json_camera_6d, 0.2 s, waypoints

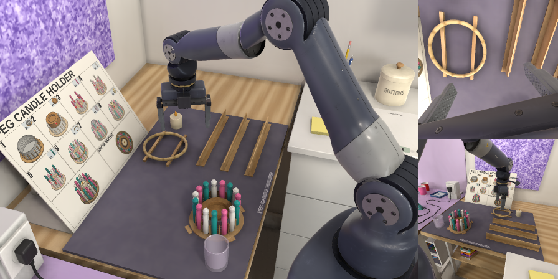R -66 -42 1123, 1 80 60, 99 -7 7, 110. Base. Camera 1567, -1 -80 -60
{"arm": {"position": [-0.066, -0.042, 1.123], "rotation": [-0.099, -0.601, 0.793, 0.995, -0.068, 0.074], "gripper": 0.110}, "base": [0.000, 0.000, 0.000]}

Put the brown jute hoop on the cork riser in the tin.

{"arm": {"position": [-0.092, -0.069, 1.162], "rotation": [0.040, -0.604, 0.796, 0.999, 0.022, -0.033], "gripper": 0.110}, "base": [0.000, 0.000, 0.000]}
